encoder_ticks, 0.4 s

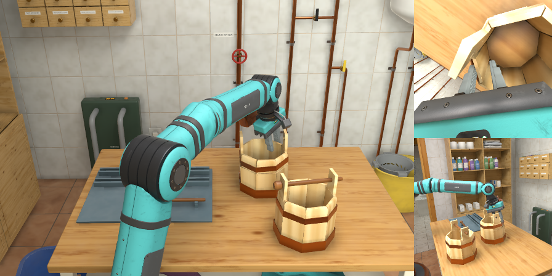R joints 26 18 78 -4 67 -74, 815 -383 138, 22 -18 -96, -73 62 -29, 28. Camera -487 -275 829, 89 8 -46, 8 -100 -2
2343,2256,2933,1999,2815,1203,28

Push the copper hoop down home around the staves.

2341,2249,2951,1987,2769,1210,21
